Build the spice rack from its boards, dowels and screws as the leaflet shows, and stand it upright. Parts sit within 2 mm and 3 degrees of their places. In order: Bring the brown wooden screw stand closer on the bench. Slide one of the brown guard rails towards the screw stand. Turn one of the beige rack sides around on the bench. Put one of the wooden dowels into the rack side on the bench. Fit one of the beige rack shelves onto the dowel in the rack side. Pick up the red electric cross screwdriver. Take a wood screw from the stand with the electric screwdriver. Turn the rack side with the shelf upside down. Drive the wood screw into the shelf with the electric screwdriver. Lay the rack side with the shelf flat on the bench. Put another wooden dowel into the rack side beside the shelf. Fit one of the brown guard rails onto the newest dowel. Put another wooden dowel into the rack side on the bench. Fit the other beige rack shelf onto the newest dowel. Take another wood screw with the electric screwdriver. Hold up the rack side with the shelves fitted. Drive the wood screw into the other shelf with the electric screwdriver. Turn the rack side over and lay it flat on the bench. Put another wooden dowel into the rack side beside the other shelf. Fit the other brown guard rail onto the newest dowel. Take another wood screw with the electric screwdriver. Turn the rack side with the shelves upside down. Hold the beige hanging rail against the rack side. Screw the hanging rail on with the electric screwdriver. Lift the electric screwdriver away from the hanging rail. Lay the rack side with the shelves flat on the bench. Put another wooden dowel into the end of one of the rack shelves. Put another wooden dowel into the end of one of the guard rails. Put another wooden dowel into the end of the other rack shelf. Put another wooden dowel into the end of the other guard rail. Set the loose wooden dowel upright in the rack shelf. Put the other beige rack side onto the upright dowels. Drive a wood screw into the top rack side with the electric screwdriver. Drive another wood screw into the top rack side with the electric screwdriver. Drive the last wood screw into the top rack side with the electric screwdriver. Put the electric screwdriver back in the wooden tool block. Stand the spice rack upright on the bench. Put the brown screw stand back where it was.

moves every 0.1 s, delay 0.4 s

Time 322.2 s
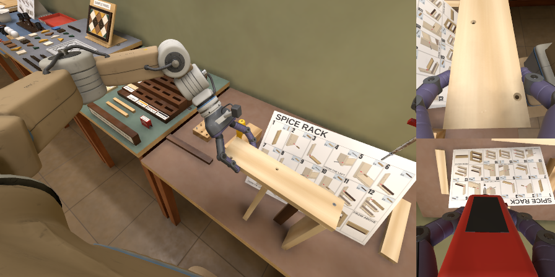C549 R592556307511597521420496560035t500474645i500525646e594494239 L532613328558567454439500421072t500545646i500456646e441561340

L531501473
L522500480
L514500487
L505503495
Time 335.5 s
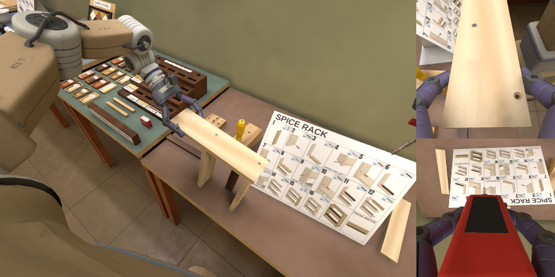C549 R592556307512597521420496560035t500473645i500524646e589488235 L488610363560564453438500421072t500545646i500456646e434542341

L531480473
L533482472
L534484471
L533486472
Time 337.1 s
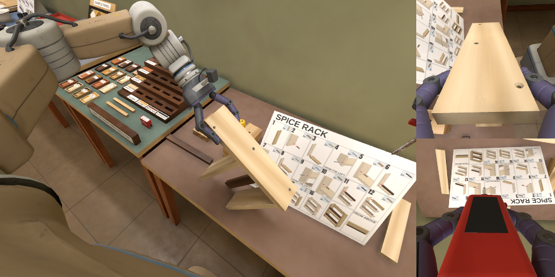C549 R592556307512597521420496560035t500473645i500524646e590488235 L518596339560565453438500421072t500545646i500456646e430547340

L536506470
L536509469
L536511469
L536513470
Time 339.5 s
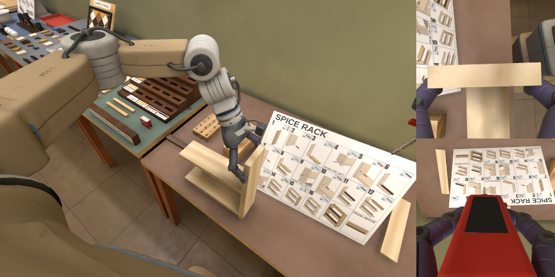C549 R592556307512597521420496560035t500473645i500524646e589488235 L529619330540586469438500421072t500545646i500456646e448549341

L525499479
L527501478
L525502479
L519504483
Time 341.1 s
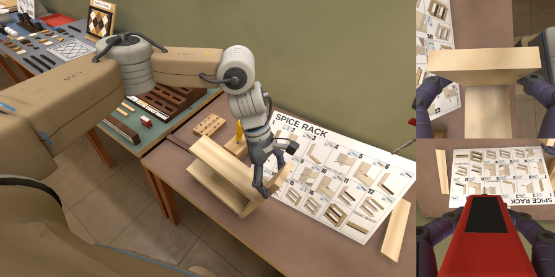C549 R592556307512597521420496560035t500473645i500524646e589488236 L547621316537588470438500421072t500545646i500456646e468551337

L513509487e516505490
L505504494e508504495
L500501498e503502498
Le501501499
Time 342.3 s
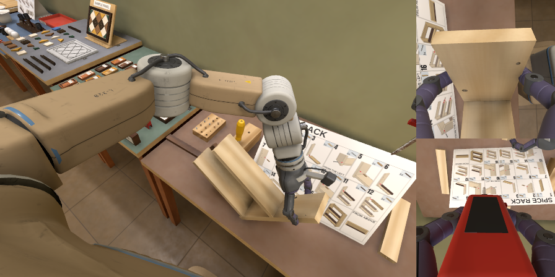C549 R592556307511597521420496560035t500473645i500524646e589488236 L563630303537588470438500421072t500545646i500456646e484556328

L498509499502500501500
L488509507504500504500
L476515517506499507500
L470520522507500508500
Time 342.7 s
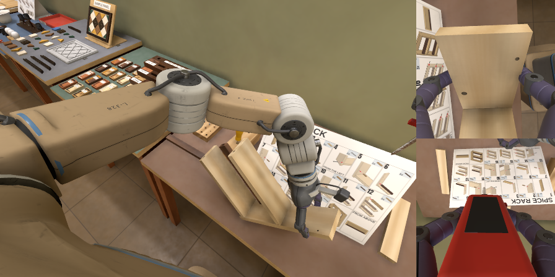C549 R592556307511597521420496560035t500473645i500524646e589488236 L569637298537588470438499421072t500545646i500456646e490560321

L463527527508500511500e496503502
L460531530509500512500e498503501
L459532530510500512500e499506499
L459533530510500512500e501511496
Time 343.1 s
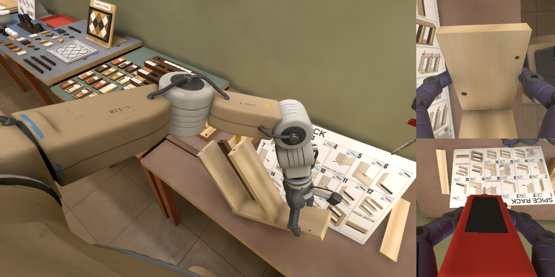C549 R592556307511597521420496560035t500473645i500524646e588488236 L562643304529593477438500421072t500545646i500456646e490561322

L461533528510500512500e503513492
L464532526509500511500e506514490
L469527522508500509500
L475521517506500508500
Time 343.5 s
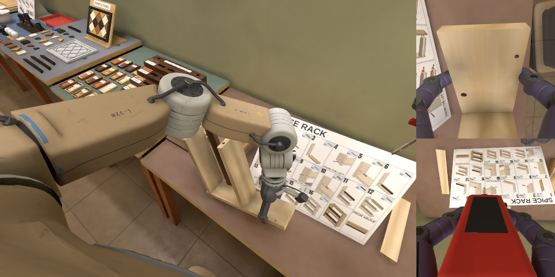C549 R592556307511597521420496560035t500473645i500524646e589488236 L545658317512599491438500421072t500545646i500456646e489563321

L481515513505500506500
L485511510504500504500
L487509508503500503500
L488509507503500503500
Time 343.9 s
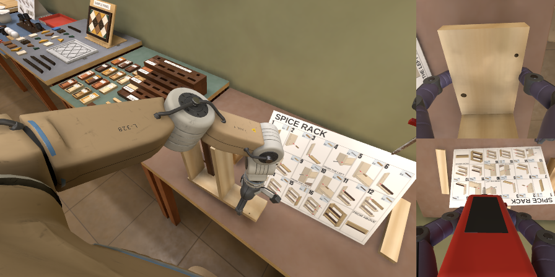C549 R592556307511597521420496560035t500473645i500524646e589488235 L532670327497600502438500421072t500545646i500456646e491569317

L489508506503500503500
L491505505502500502500
L494501503501500501500
hold
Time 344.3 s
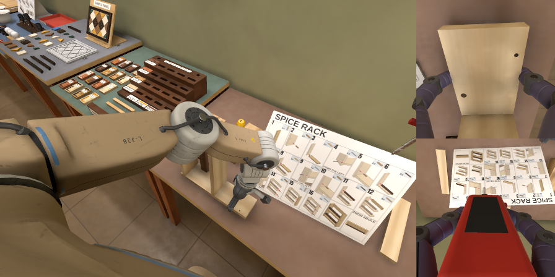C549 R592556307511597521420496560035t500473645i500524646e589488236 L527676331491599507438500422072t500545646i500456646e492573313

hold
hold
L498498499t500476497i500536492
Lt500501500i500500501
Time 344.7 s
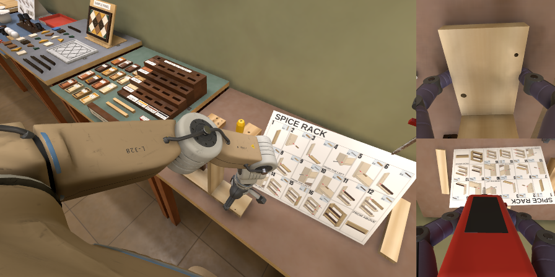C549 R592556307511597521420496560035t500473645i500524646e589488236 L525678333489599509438500422072t500545646i500456646e493575310

Lt500502500i500498500
Lt500504500i500496500
Lt500509500i500491500
Lt500516500i500484500
Lt500513500i500488500
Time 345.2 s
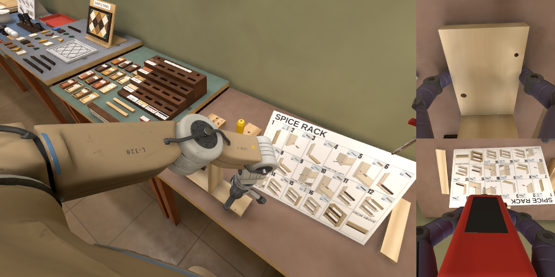C549 R592556307511597521420496560035t500473645i500524646e589488236 L525678333489599509438500422075t500546646i500454647e493575310

Lt500506500
hold
hold
hold
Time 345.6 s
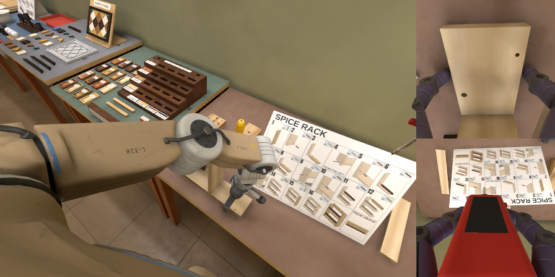C549 R592556307511597521420496560035t500473645i500524646e589488236 L525678333489599509438500422099t500559646i500443647e493575310

hold
hold
hold
L498486497t500487500i500512500
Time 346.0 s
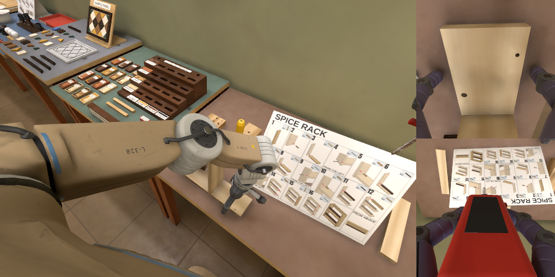C549 R592556307511597521420496560035t500473645i500524646e589488236 L525678333489599509438500422105t500561646i500440647e493575310

L497474494
L487469487499501499500i500512500
L476470480498501498500t500495500i500512500
L463478473497502497500t500497500i500512500
L452493468496503497500t500497500i500512500
L445503465495504497500t500494500i500512500
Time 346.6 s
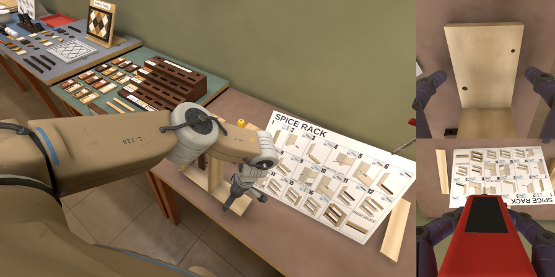C549 R592556307511597521420496560035t500473645i500524646e589488236 L525672332489599509438501422085t500550646i500449647e487569320

L444505466495504496500t500492500i500512500
L443503476496504497500t500491500i500512500
L441499491496504498500t500489500i500512500
L442494511497504499500t500488500i500512500
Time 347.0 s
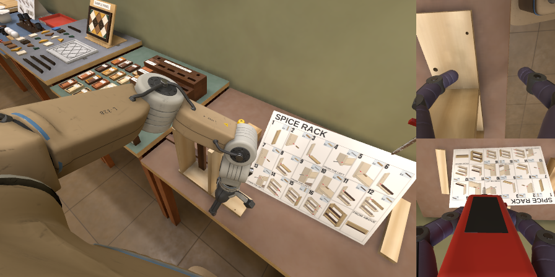C549 R592556307511597521420496560035t500473645i500524646e589488235 L509665320495600506435501424068t500546646i500462647e467568333

L447490528499504499500t500488500i500505500e438478506
L453487538500504500500t500488500i500505500
L454486540499504501500t500490500
L454487540499504501500t500489496i500520493
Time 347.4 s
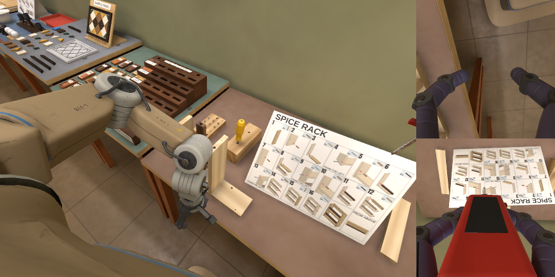C549 R592556307511597521420496560035t500473645i500524646e589488236 L484666314500600501430500429043t500535646i500475647e441568338

L454487541500504500500t500495500i500502500
L456485542501504500500t500487495i500519492
L459484544501505501500t500503502i500492503
L470481548500505501500t500502501
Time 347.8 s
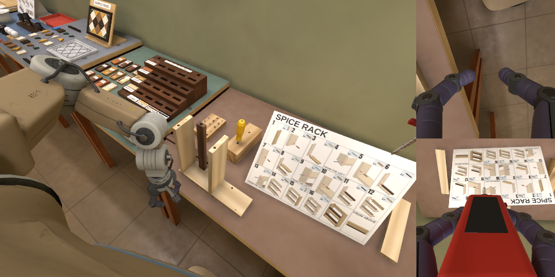C549 R592556307511597521420496560035t500473645i500524646e589488236 L464661330500600500426500433023t500521646i500481647e418558336

L482477553500504501500t500506503e508486506
L493475554501504500500
L501476550501504501500
L503479542501503501500
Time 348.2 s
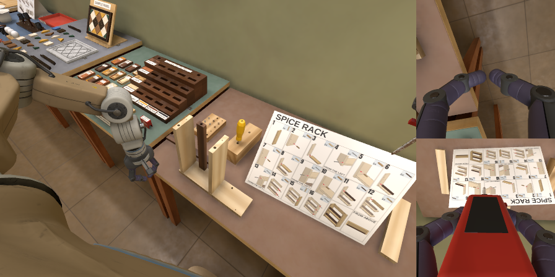C549 R592556307512597521420496560035t500473645i500524646e590488236 L446656349500600500422500438005t500514644i500492644e407552332

L503484530501502501500
L502490516
hold
hold
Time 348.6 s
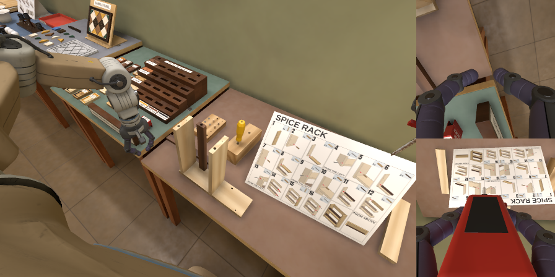C549 R592556307512597521420496560035t500473645i500524646e590489235 L444647372501600500418500442018t500518646i500483647e415548336

L500498498
L500498498500500500500
B502502494
B507508481
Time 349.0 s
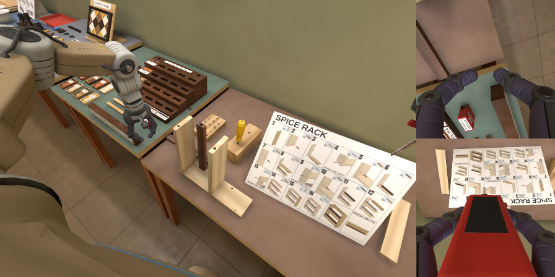C549 R592556307512597521420496560035t500473645i500524646e590489235 L444644378500600500418500443018t500518646i500483647e419547337

B513515465
B518521450
B522525439
B525527433
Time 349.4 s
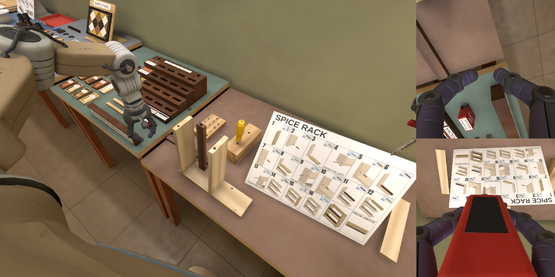C549 R592556307512597521420496560035t500473645i500524646e590489236 L444643379500600500418500443018t500518646i500483647e420548340

B526528432
B525527434
B521523442
B516518455
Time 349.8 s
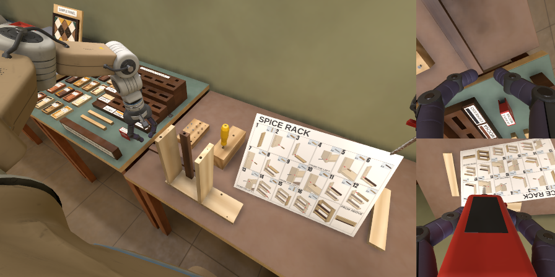C549 R592557307512597521420496560035t500473645i500524646e590489235 L444644379500600500418500443018t500518646i500483647e422548342

B511512470
B505506487
hold
hold
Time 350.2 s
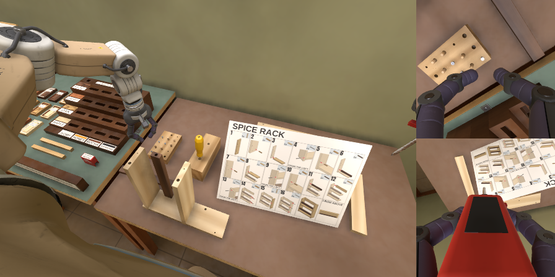C549 R592556306511597521420496560035t500473645i500524646e590488234 L444644378500600500418500443018t500518646i500483647e420547339

hold
hold
hold
hold
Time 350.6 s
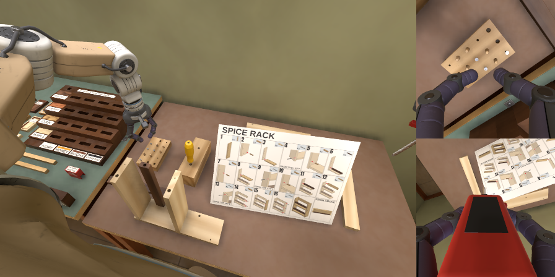C549 R592556306511597521420496560035t500473645i500524646e590488235 L444643378500600500418500443018t500518646i500483647e418547337

hold
hold
L506507500501501501500
L512517504503501503500
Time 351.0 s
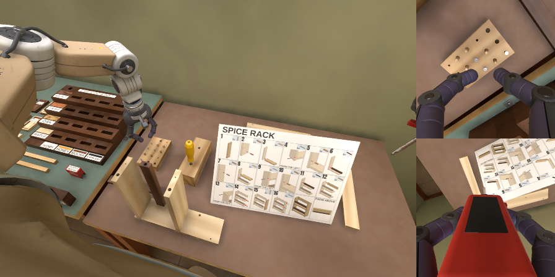C549 R592556307512597521420496560035t500473645i500524646e590489235 L444644378500600500418500443018t500518646i500483647e419548337

Rt500539481i500448464 L518525507504502505500
L520528507505502506500
L518526506505502505500
L512517504504501503500
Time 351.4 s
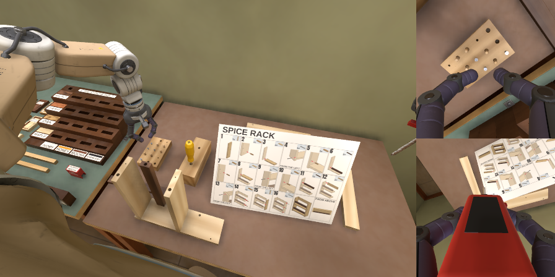C549 R592556307512597521420496560035t500473645i500524646e590489236 L446646379499600501417500444018t500518646i500483647e423550339

L506508501
hold
hold
hold
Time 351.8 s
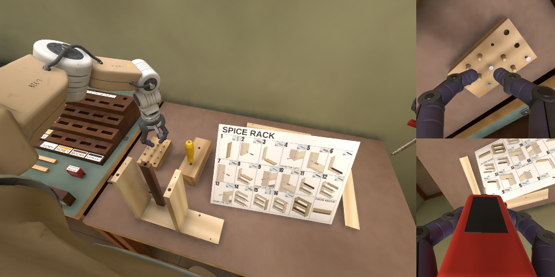C549 R592556307511597521420496560035t500473645i500524646e590489235 L453658383492599507416497446018t500518646i500483647e434557340

L501498498
hold
L499503499
L497511500
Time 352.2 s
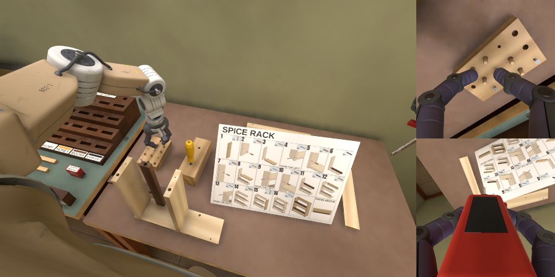C549 R592556307512597521420496560035t500473645i500524646e590489235 L454660383491599508416497446018t500518646i500483647e435558340

L497517500
L498517500
L499515500
L500512499
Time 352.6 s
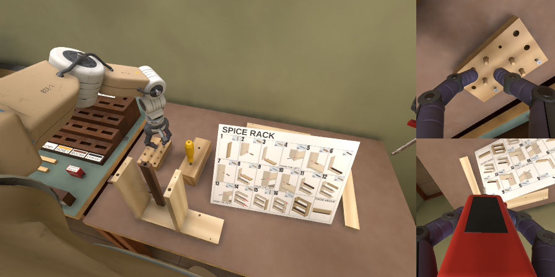C549 R592556307512597521420496560035t500473645i500524646e590489235 L453662384491599508416497446018t500518646i500483647e437560339

L500508498
L500502497501500501500
hold
hold
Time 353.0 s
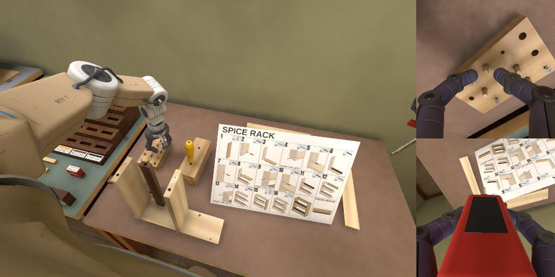C549 R592556307512597521420496560035t500473645i500524646e590489235 L453670384491599508416497446018t500518646i500483647e442566338

hold
hold
hold
L501497497
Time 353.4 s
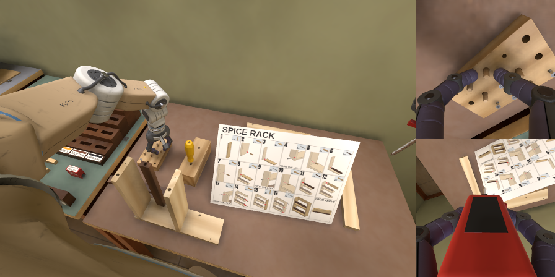C549 R592556307512597521420496560035t500473645i500524646e590489235 L453671384490599509416497446018t500518646i500483647e442567338

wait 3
Lt500495500i500505500
L499498498
Lt500495500i500505500
L499498497t500495500i500505500
Lt500495500i500505500
Lt500495500i500505500
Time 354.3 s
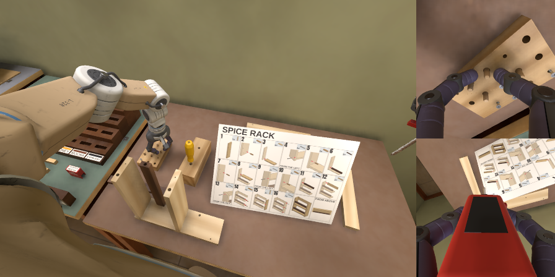C549 R592556307512597521420496560035t500473645i500524646e590489235 L453671384490599509416497446014t500515646i500485647e442567338

Lt500498499i500504498
Lt500495497i500509496
Lt500494496i500511494
Lt500492497i500511496
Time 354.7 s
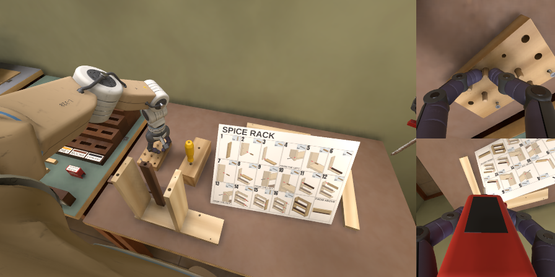C549 R592556307512597521420496560035t500473645i500524646e590489235 L453671384490599509416497446005t500510647i500489647e442567338

Li500510496
hold
Lt500493497
hold
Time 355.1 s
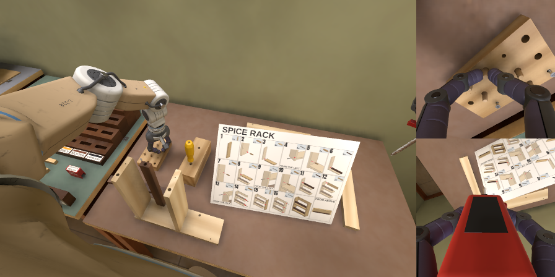C549 R592556307512597521420496560035t500473645i500524646e590489235 L453671384490599508416497446003t500510646i500490646e442567338

hold
L500494498
L500490498
L500488497
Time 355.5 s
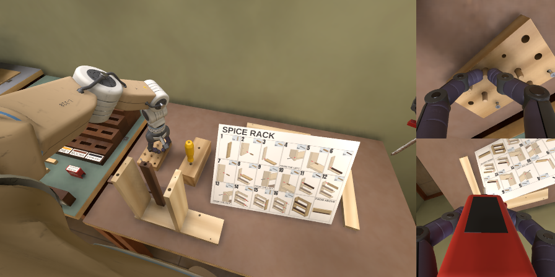C549 R592556307512597521420496560035t500473645i500524646e590489235 L453671384490599508416497446003t500510646i500490647e442567338

L500486497
L500481498
L500475497
L504473493499500499500
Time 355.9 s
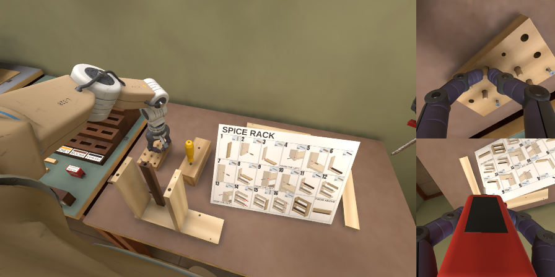C549 R592556307512597521420496560035t500473645i500524646e590489235 L452669384490599509416497446003t500510646i500490647e440565338

L509472488499499499500e492480503
L516467482498498498500
L521462476498498498500
L526456472497498497500
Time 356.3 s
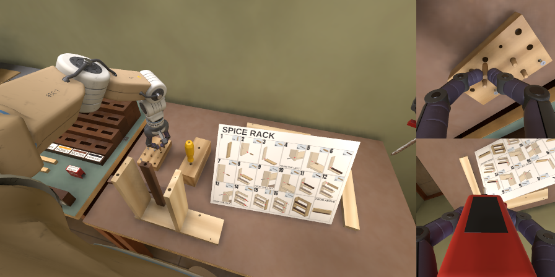C549 R592556307512597521420496560035t500473645i500524646e590489235 L453661384491599509416497446003t500510646i500490647e435559340

L529453470497498497500
L530452469497498497500e503469502
L530454468496498497500e509460501
L532459465496497497500e514465500
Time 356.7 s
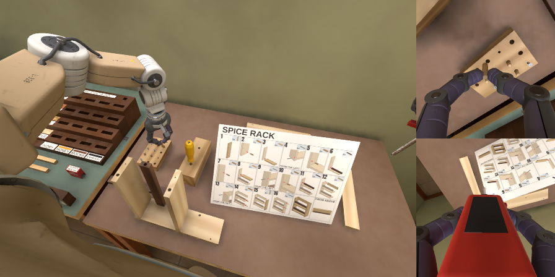C549 R592556307511597521420496560035t500473645i500524646e590489235 L460647376493600507417498444003t500510646i500490647e429549340

L536469462497497498500e520473500
L539491461498497499500e529487502
L542512460498497499500
L542525460498497499500
